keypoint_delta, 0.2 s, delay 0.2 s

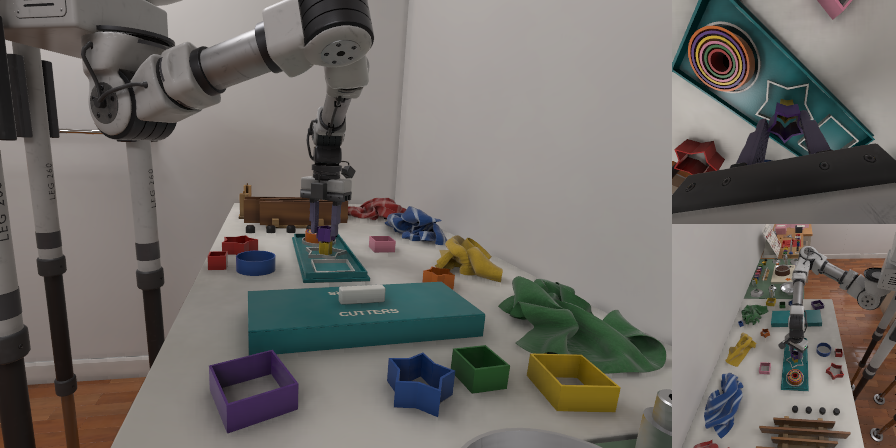R -19 203 888, 0 100 0, 90 1 -44, 42. Base. Camera 272, 1 21 98, 100 -4 0

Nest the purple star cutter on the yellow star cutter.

R499529501505500498497499501
